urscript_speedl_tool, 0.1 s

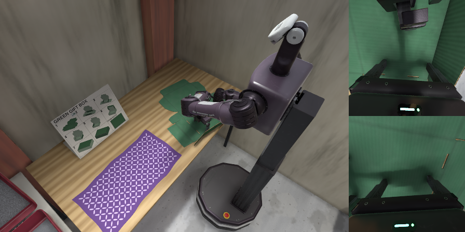R 315 1278 1079, 0 100 0, 63 0 77, 110. L 205 1274 973, 0 100 0, 61 0 -80, 110. Base. Camera 2073, 1 77 64, 100 -1 0

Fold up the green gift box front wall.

speedl(in_tool([0.000, 0.000, 0.000, 0.00, 0.00, 0.00]), a=5) # right
rq_move(0) # right
speedl(in_tool([-0.006, -0.010, 0.037, 0.00, 0.00, 0.00]), a=5) # left
rq_move(0) # left
set_base([0.000, 0.000, 0.00])
